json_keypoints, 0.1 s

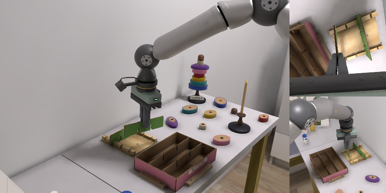R 629 230 98, 0 0 -100, 95 -30 0, 3. Camera 16 963 599, 59 -70 -39, -76 -65 3
{"arm": {"points": [629.4, 229.6, 217.8, 618.3, 233.5, 97.8, 640.2, 226.7, 97.7]}}

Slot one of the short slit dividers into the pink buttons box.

{"arm": {"points": [611.4, 233.9, 224.8, 602.5, 238.9, 104.8, 620.3, 229.9, 104.7]}}
